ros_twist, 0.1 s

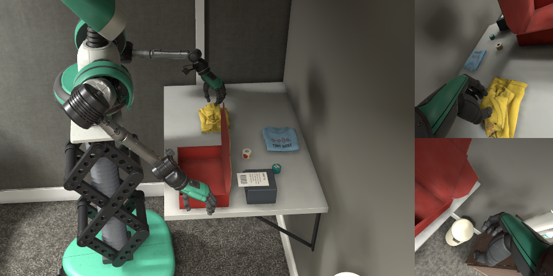R 286 -458 159, 0 0 -100, 100 -10 0, 50, tips 15 14 125, 21 79 125, 4 79 125, -13 80 121, -28 82 109. L 476 249 100, -1 0 -100, -73 69 0, 27, tips 15 -26 124, 21 -68 126, 4 -68 126, -13 -68 122, -28 -70 109. Base. Camera 87 -1654 1381, 15 78 -61, 98 -19 0

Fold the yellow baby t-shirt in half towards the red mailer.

right_twist: {linear: {x: 0.000, y: 0.000, z: 0.000}, angular: {x: 0.00, y: 0.00, z: 0.00}}
right_gripper: {position: 0.050}
right_thumb: {thumb_x: 0.000, thumb_y: 0.000, thumb_z: 0.000}
right_index: {index_x: 0.000, index_y: 0.000, index_z: 0.000}
right_middle: {middle_x: 0.000, middle_y: 0.000, middle_z: 0.000}
right_ring: {ring_x: 0.000, ring_y: 0.000, ring_z: 0.000}
right_little: {little_x: 0.000, little_y: 0.000, little_z: 0.000}
left_twist: {linear: {x: -0.003, y: -0.007, z: -0.009}, angular: {x: 0.01, y: -0.01, z: 0.73}}
left_gripper: {position: 0.027}
left_thumb: {thumb_x: 0.000, thumb_y: 0.000, thumb_z: 0.000}
left_index: {index_x: 0.000, index_y: 0.000, index_z: 0.000}
left_middle: {middle_x: 0.000, middle_y: 0.000, middle_z: 0.000}
left_ring: {ring_x: 0.000, ring_y: 0.000, ring_z: 0.000}
left_little: {little_x: 0.000, little_y: 0.000, little_z: 0.000}
cmd_vel: {linear: {x: 0.000, y: 0.000}, angular: {z: 0.00}}
